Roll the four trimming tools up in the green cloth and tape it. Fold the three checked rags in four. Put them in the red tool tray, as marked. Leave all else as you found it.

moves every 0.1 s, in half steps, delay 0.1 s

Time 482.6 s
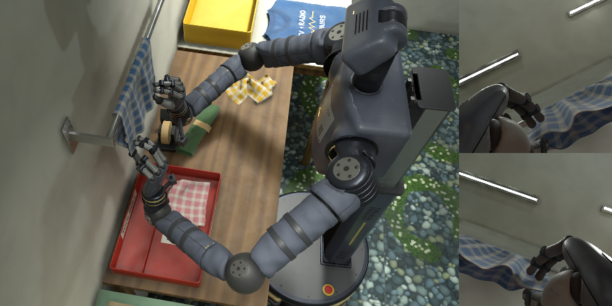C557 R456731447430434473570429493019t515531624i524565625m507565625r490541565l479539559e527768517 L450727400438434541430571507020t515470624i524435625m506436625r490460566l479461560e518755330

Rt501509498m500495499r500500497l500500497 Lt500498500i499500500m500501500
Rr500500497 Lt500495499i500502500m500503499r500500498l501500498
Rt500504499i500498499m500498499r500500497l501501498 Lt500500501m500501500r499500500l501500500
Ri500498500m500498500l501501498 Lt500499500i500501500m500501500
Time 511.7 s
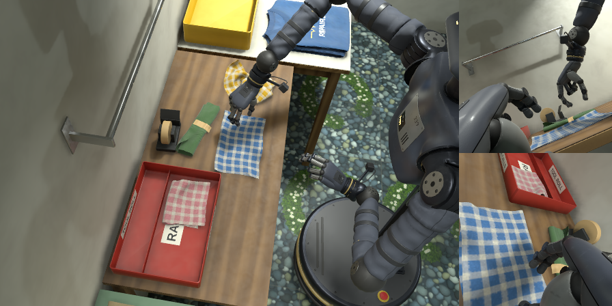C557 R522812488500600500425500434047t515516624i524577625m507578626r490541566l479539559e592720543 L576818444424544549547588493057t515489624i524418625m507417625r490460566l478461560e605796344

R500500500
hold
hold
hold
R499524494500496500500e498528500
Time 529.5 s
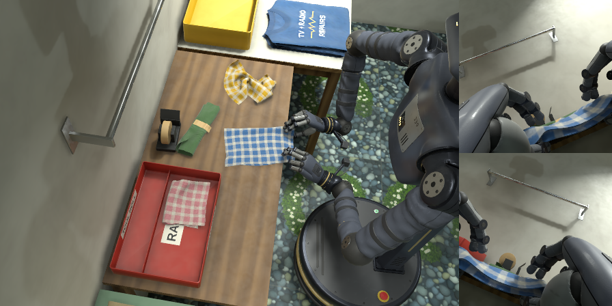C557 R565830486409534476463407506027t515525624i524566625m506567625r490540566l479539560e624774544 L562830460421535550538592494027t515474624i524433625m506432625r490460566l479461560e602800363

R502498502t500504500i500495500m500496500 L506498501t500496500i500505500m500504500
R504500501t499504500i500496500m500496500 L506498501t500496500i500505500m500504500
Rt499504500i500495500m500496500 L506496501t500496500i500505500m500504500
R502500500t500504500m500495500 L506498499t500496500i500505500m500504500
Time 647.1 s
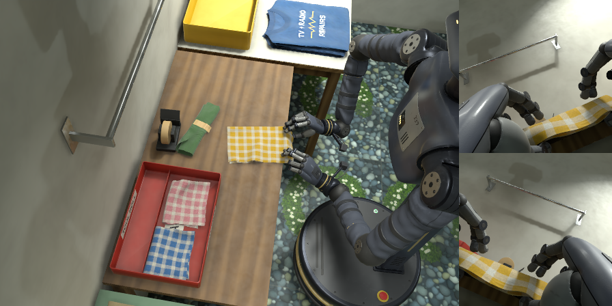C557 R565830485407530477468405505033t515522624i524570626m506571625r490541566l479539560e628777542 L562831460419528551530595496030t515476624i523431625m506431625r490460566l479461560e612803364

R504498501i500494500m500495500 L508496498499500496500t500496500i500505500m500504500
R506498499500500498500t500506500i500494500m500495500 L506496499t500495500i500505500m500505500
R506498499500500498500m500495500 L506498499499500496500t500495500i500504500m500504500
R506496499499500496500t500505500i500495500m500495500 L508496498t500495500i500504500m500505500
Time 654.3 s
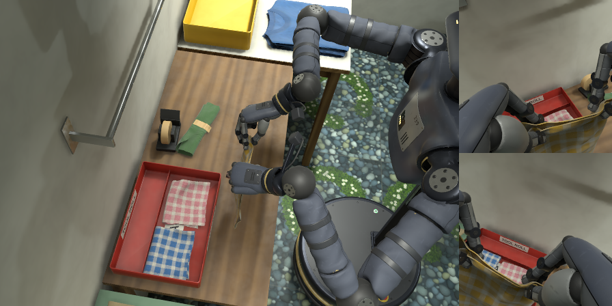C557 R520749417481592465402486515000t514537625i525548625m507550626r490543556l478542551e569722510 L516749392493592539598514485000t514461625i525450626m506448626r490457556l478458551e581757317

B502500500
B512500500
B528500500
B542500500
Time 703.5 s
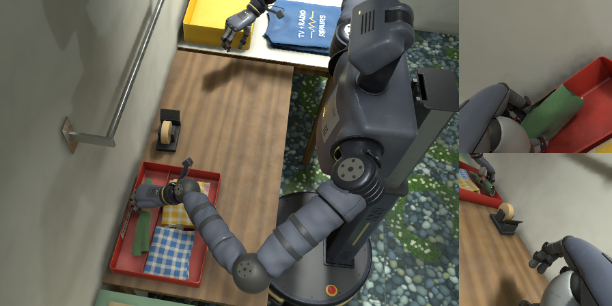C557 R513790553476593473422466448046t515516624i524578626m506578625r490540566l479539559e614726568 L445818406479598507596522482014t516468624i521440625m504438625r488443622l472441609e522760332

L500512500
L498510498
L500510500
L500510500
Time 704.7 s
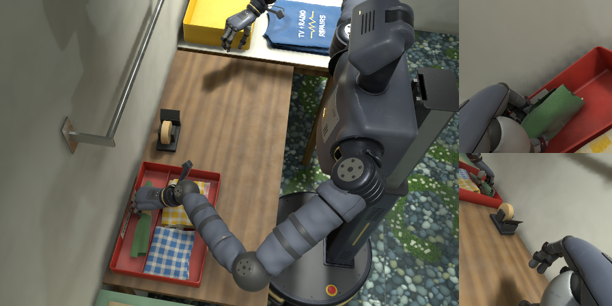C557 R513790553476593473422465448046t515516624i524578626m506578625r490540566l479539559e614726568 L445822406480598505596521482014t516468624i521439625m504438625r488443622l472441609e522761333

L498504500
L498508500500500498500
L498508500
L500508500498498498500
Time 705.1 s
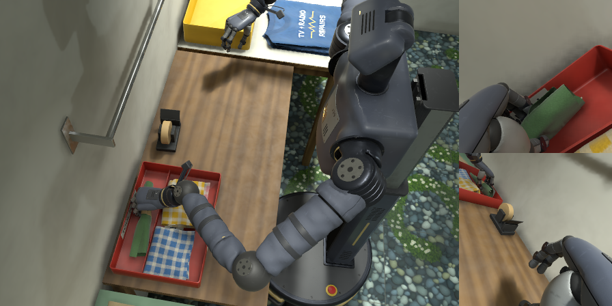C557 R513790553476593473422466448046t515516624i524578626m506578625r490540566l479539559e614726568 L445823406481598504596520482014t516468625i521439626m504439625r487443622l472441609e522762334

hold
L500502500
hold
hold
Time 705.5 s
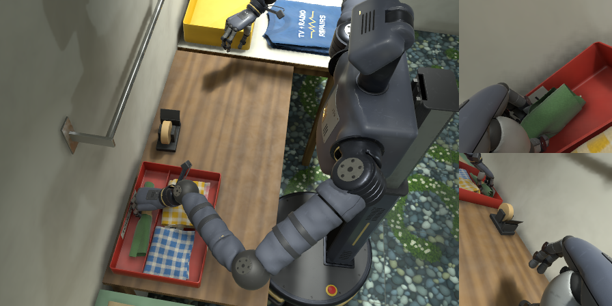C557 R513790553476593473422465448046t515516624i524578626m506578625r490540566l479539559e614726568 L445824406481598503597519483014t516467624i521439625m504439625r487443622l472441609e522762335

hold
Li500505499
Lt499494498i500504499r500500499l500499500
Lt499499499i500500499m500498500r500496500l500495501
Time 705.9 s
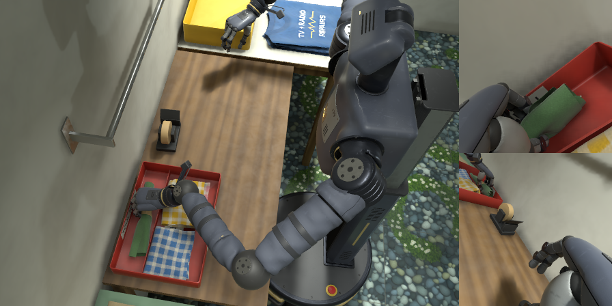C557 R513790553476593473422465448046t515516624i524578626m506578625r490540566l479539559e614726568 L444824406481598503597519483014t516467624i521439626m504439625r487443622l472441609e522762335

Lt499503500i500497500m500497501r500493500l500492500
Lt499504500i500496500r500493500
hold
Lt500503500i500497500m500498500r500497500l500497500
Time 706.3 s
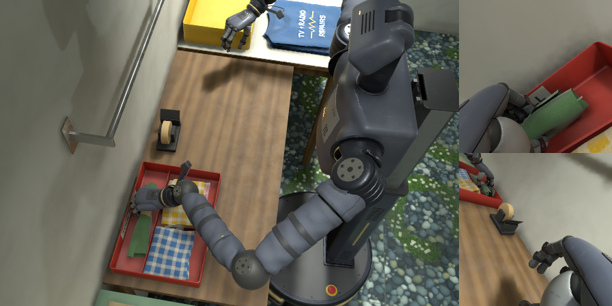C557 R513790553476593473422466448046t515516624i524577626m506578625r490540566l479539559e614726568 L444824406481598503597519483018t515469624i521437625m504436625r487436622l472434609e522762335

Lt500503500m500497500r500498500l500497500
Lt500502500
Lm500499500
Lt500502500i500498500m500498500r500497500l500498500
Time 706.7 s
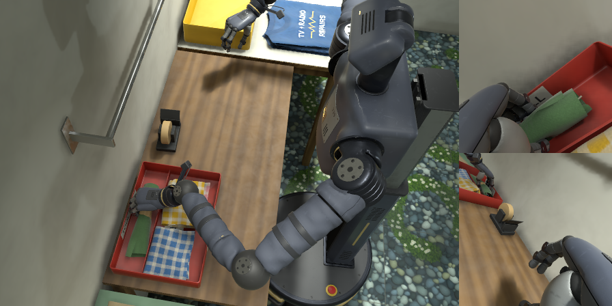C557 R513790553476593473422466448046t515516624i524578626m506578625r490540566l479539559e614726568 L444824406481598503597519483025t515473624i521434626m504433626r487433622l472431609e522762335

hold
L500500500i500498500r500498500
hold
Lt500502500i500498500m500498500r500498500l500497500
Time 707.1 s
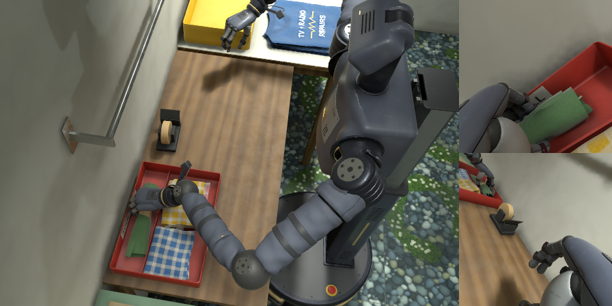C557 R513790553476593473422466448046t515516624i524578626m506578625r490540566l479539559e614726568 L444824406481598503597519483029t515475624i521431626m504431626r487430622l472429609e522762335

Li500498500m500497500
Lt500502500
Lm500497500
Lt500505501i500498500m500495500r500498500l500498500
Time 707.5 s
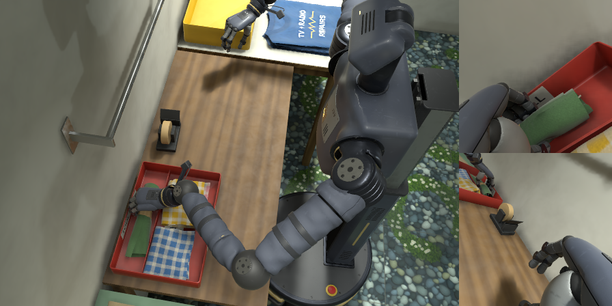C557 R513790553476593473422465448046t515516624i524578626m506578625r490540566l479539559e614726568 L445824406481598503597519483031t515476624i521429626m504431625r487428622l472426609e522762335

Lm500494500
Lt501506500i500498500m500493500
hold
Lt501506500m500493501
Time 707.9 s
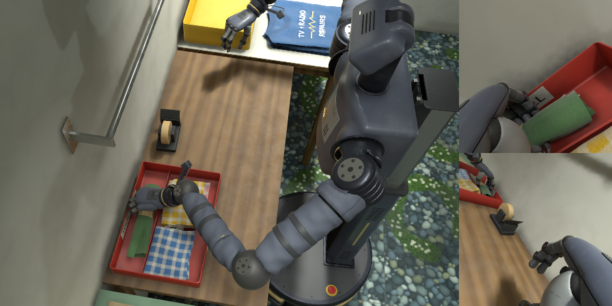C557 R513790553476593473422465448046t515516624i524578626m506578625r490540566l479539559e614726568 L445824406481598503597519483033t515477624i521427626m504430624r487427622l472425609e522762335

Lm500492501
Lt500508501
Lm499491501
Lt500509501
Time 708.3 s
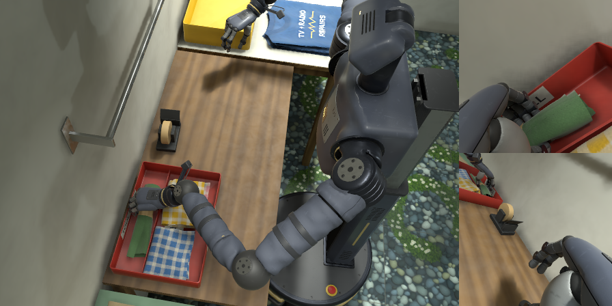C557 R513790553476593473422465448046t515516624i524578626m506578625r490540566l479539559e614726568 L445824406481598503597520483033t515477624i521427626m504430624r487427622l472425609e522762335

Lm499490502
Lt501510501m500489502
hold
Lt501511500m500489501
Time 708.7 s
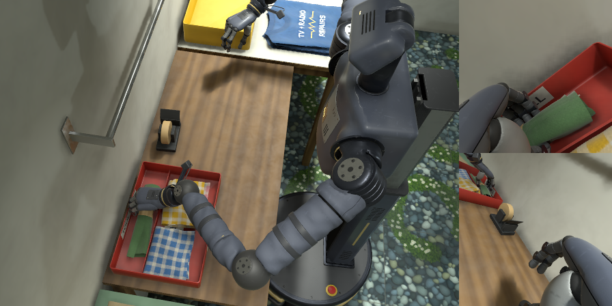C557 R514790553476593473422465448046t515516624i524578626m506578625r490540566l479539559e614726568 L445824406481598503596520483034t515477624i521427626m504429625r487427622l472425609e522762335

hold
Lt501512500m499489501
Lm499488501
L498500500t501513501
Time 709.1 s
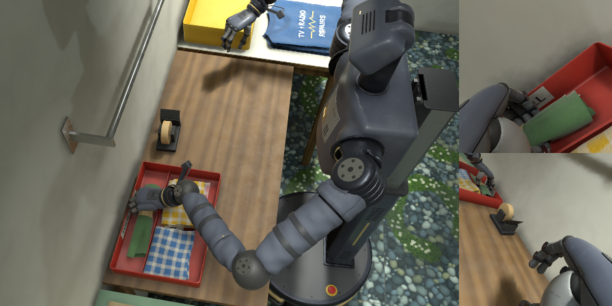C557 R513790553476593473422465448046t515516624i524578626m506578625r490540566l479539559e614726568 L445824406481598503597520483034t515476624i521427626m504429625r487427622l472425609e522762335

L498496500t501514501
L498492500m500487501
L498490500t500514501e493486497
L498488500500502498500e493486497
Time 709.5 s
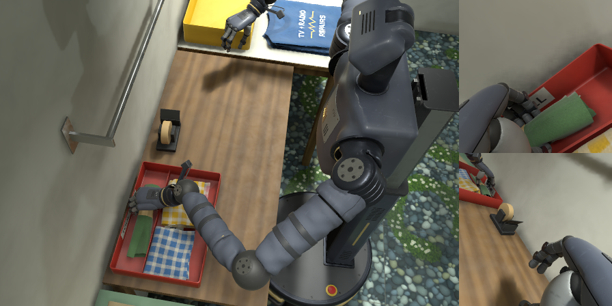C557 R513790553476593473422465448046t515516624i524578626m506578625r490540566l479539559e614726568 L445823406481598503597520483037t516479624i521427626m504428625r487427622l472425609e522762335

L498486500e495488497
L498486500i500499500m500489501r500499500l500499500
L498486500500500498500
L498486500
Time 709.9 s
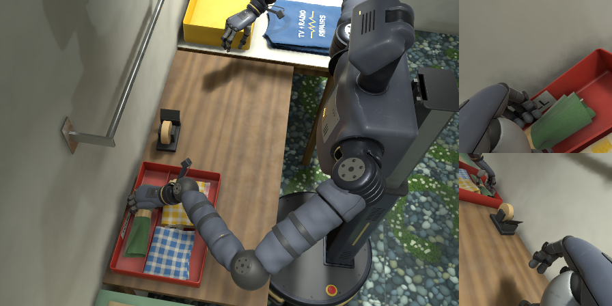C557 R513790553476593473422465448046t515516624i524578626m506578625r490540566l479539559e614726568 L445820406482598503597519482044t515484625i521426626m504424626r487426622l472424609e521759334

L498484500t500506500
L500488498t500496499i500501499m500500499r500499500l500499500
L500488500500500498500t500487499i500503500m500508499
L500488500i500501500r500498500l500498500
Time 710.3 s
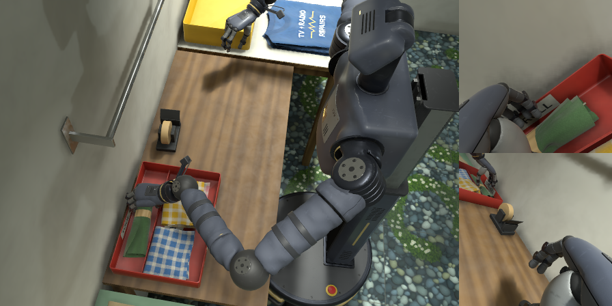C557 R513790553476593473422465448046t515516624i524578626m506578625r490540566l479539559e614726568 L445817406482598503597518482049t515487625i521427625m504419626r487425622l472423609e520758333

L500486500t500492500i500501500m500505500
L500486500t500503500i500496500m500499500
L500488500500500498500m500499500
L500490500
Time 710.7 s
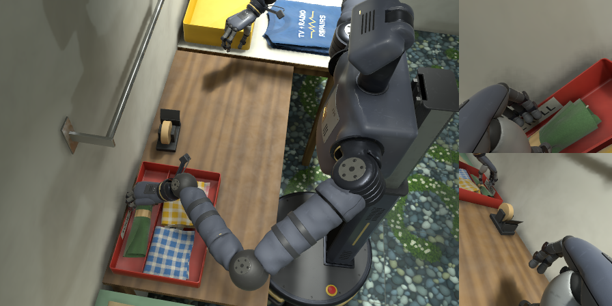C557 R513790553476593473422465448046t515516624i524578626m506578625r490540566l479539559e614726568 L445815406483598503597518482037t515478624i521427625m504425625r487424622l472422609e520757333

L500492500
L500496500
hold
hold
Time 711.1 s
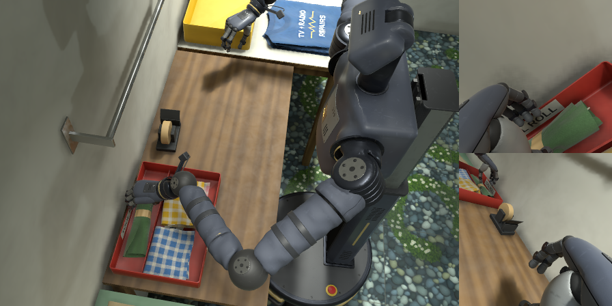C557 R513790553476593473422465448046t515516624i524578626m506578625r490540566l479539559e614726568 L445813406483599503597517482044t515483624i521424625m504424625r487424622l472422609e519756333

L502496498
L503492495t500501500i500498500m500498500r500498500l501498500
L504484491502500498500
L504478489t500502500i500497500m500498500r500497500l500497500
L505472485500500498500
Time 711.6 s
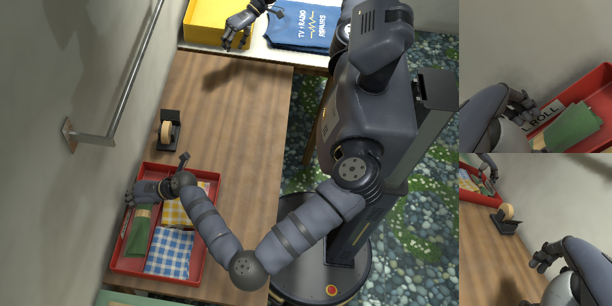C557 R513790553476593473422465448046t515516624i524578626m506578625r490540566l479539559e614726568 L445811405484599503597516483046t515483624i521423625m504422625r487422622l473420609e520754331

L507472482500500498500t500503500i500498500m500498500r500498500l500498500
L508474478
L508478478499500496500t500503500i500498500m500497500r500498500l500498500
L507480476m500498500
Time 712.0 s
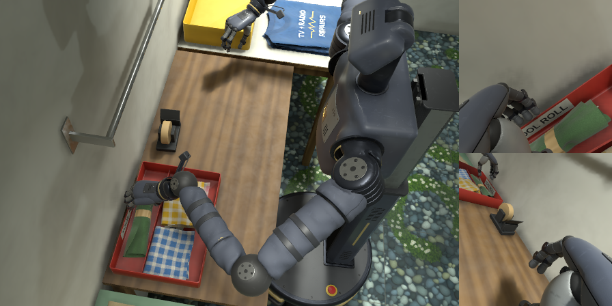C557 R513790553476593473422465448046t515516624i524578626m506578625r490540566l479539559e614726568 L447805401485599503597515483051t515486624i521420625m504420625r487420622l473418609e522751327

L507480474499500496500t500502500i500498500m500498500r500498500l500498500
L506482472499500496500e508478480
L506484472499500496500t500502500i500498500m500498500r500498500l500498500
L506486470499500496500
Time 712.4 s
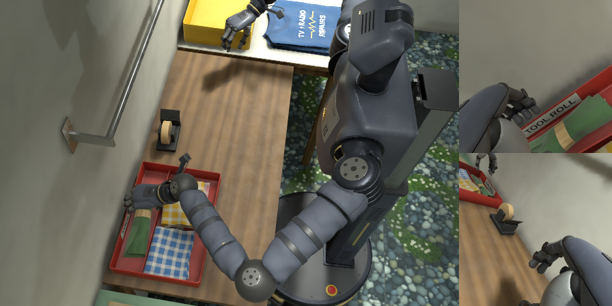C557 R513790553476593473422465448046t515516624i524578626m506578625r490540566l479539559e614726568 L448801396488599503598512482055t515488624i521418625m504418625r487418622l472415609e524747323

L506488468499500496500t500502500i500498500m500498500r500498500l500498500
L505488466499500496500t500502500
L505490466499500496500t500502500i500498500m500498500r500498500l500499500
L504492469499500496500l500499500
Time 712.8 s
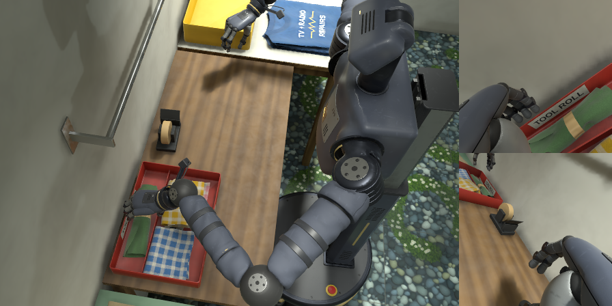C557 R513790553476593473422465448046t515516624i524577626m506578625r490540566l479539559e614726568 L449799389491600502598509482059t515490624i521416625m504416625r487416622l472413609e527744318

L504494471t500501500
L502496479500500498500
L501498487
L501500494
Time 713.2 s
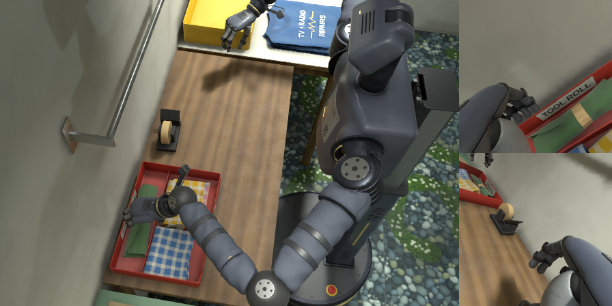C557 R513790553476593473422465448046t515516624i524578626m506578625r490540566l479539559e614726568 L450798384493600502598507482062t515491624i521415625m504415625r487415622l472412609e529743316

hold
hold
hold
R502498498t500498500i500501500m500501500 L506496499t500501500i500498500m500499500r500498500l500499500
R503498495502502500500t500496500i500504500m500504500 L513494495500500498500t500504500i500496500m500496500r500496500l501500500
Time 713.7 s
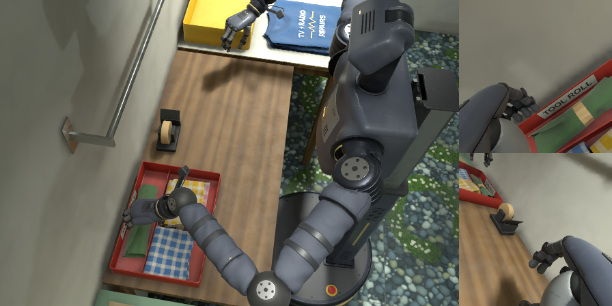C557 R513790553476593473422466448046t515516624i524578626m506578625r490540566l479539559e614726568 L450798383493600502598507482062t515491624i521415625m504415625r487415622l472412609e529743315

R508496490502506500500t500495500i500505500m500505500 L526488488
R511492483504508497500 L539482482500500498500t500503500i500497500m500497500r500497500l500498500
R512490479505510497500t500493500i500507500m500507500 L550478477t500504500i500496500m500496500r500496500l500495499
R512490477505510497500t500496500i500503500m500503500 L556478476499500496500l500495499
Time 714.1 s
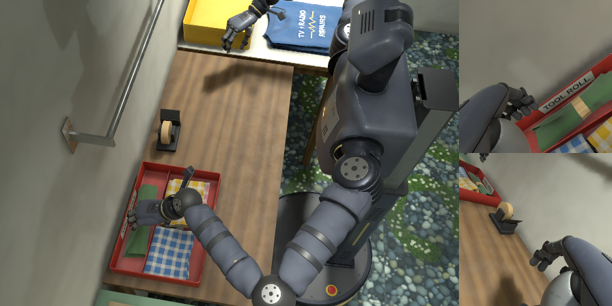C557 R515790551477594476420467450055t515512624i524582626m506582625r490540566l479539559e617725567 L455795381494600501598506482069t515495624i521411625m504411625r487411622l473411609e533741312

R514492479504512497500t500490500i500509500m500509500 L558484476t500506500i500494500m500494500r501494500l500494498
R512492477504512497500t500497500i500503500m500503500 L556488476499498496500t500504500i500497500m500497500r501497500l500497499
R514494477505512497500t500492500i500508500m500509500 L558494474499500494500t500506500i500495500m500495500r500495500l499495498
R514496477505510497500t500497500i500503500m500503500 L558498474
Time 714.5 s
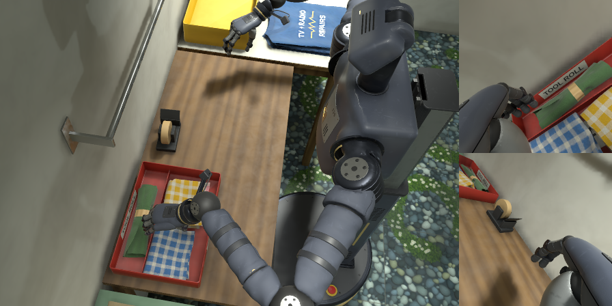C557 R517788547477595481415471456071t515504624i524590626m507590626r490540566l479539559e622723566 L468792376496600501598504483080t515501624i521405625m504406625r488405622l473404607e541738305

R514496477505510497500t500492500i500507500m500507500 L558500474501502496500t500504500i499496500m500495500r500495499l500496498
R511496475504512497500t500496500i500503500m500503500 L560500473499502496500t500503500i499497500m500496500r500496499
R512496477504512497500t500493500i500506500m500507500 L560500473499502494500t500503500i500496500m500496500r500496500l500497498
R512496477505512497500t500496500m500504500 L560500473t501503500i500497500m500496500r500496500l500497498
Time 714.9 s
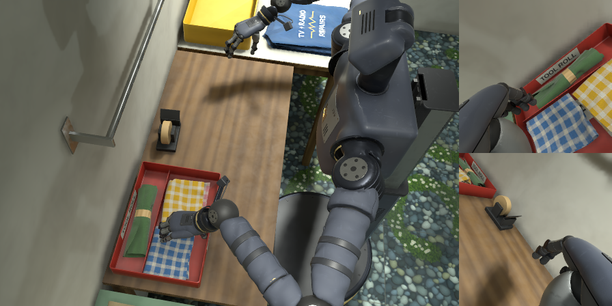C557 R520787542478597486411474462085t515497624i524597626m507597626r490540566l479539559e625719564 L480791370499600500598501482091t514506624i521400625m504400625r487400621l472401605e552734300

R512498477505512497500t501495499i499506499m500506499 L557500472499502496500t501503500i500497500r500497500l499496498
R511498475504510497500t501497499 L557500472499502496500t500503499i500497499m500496500r500497500l499495497
R510498478504510497500t500496499i500504499m500505500 L554500475499502496500t500503499
R508498480504508497500t500498500i500502500m500502501 L547500478499502496500r500498500l500497498
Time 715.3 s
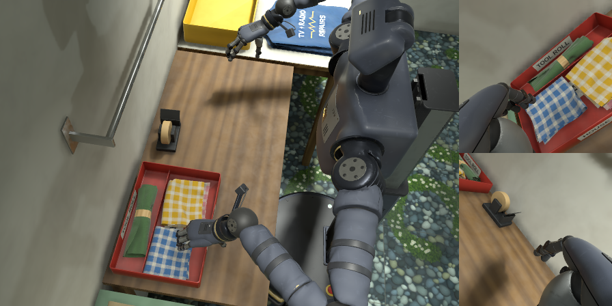C557 R523787537479597491408477469096t515491624i524603625m507603625r490540566l479539559e625711563 L493791364501600500598499481096t515510624i521397625m504396625r487395621l472399604e564728295

R505498485502506498500t500498500i500502500m500502501 L531500483499502496500
R502498491m500501500 L518500490
R502500498500502500500 L509500496
hold
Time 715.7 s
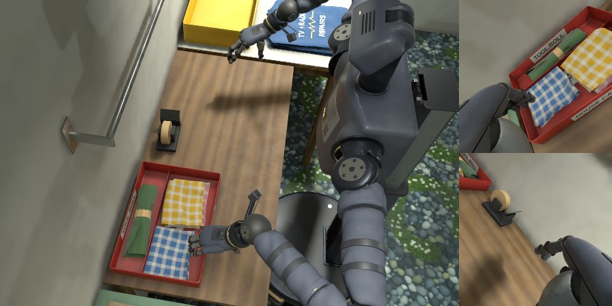C557 R524786534480598494406479472096t515488623i524605624m507606626r490540566l479539559e624708563 L500791361503600499598497480096t515512623i521395624m504394625r487393621l473399604e572723294

hold
hold
hold
hold
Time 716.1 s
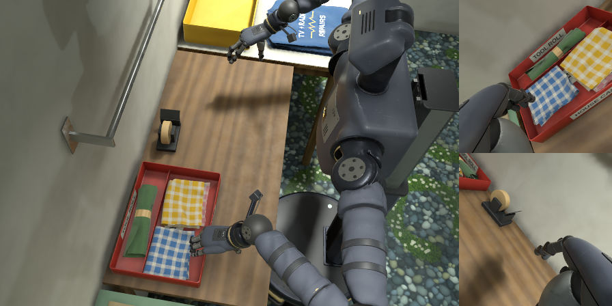C557 R524786534480598494406479473096t515488623i523605625m507606625r490540566l479539559e625709563 L501791360504600499598496479096t515512623i521395624m504394625r487393621l473399604e572723294

hold
hold
hold
hold
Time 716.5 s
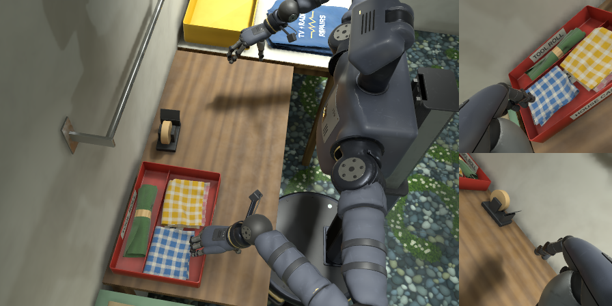C557 R524786534480598494406479473096t515488623i523605625m507606625r490540566l479539559e625709563 L501791360504600499598496479096t515512623i521395624m504394625r487393621l473399604e572723294

hold
hold
hold
hold
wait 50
done
